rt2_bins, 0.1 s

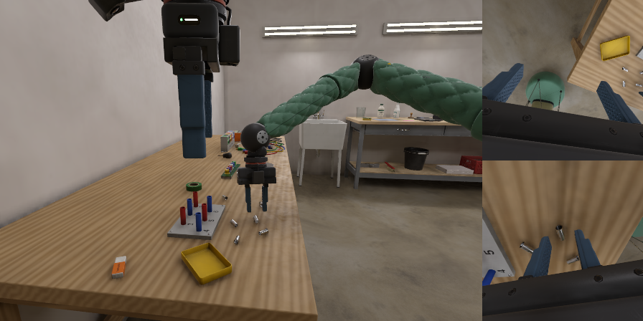R 711 -474 41, -1 20 -98, -100 -5 0, 36. L 831 -50 325, 0 0 -100, 0 -100 0, 110. Camera 802 251 371, -6 -97 -25, -100 6 0

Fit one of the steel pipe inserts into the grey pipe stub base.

0 128 128 126 128 128 129 172 128 128 128 128 128 128 0
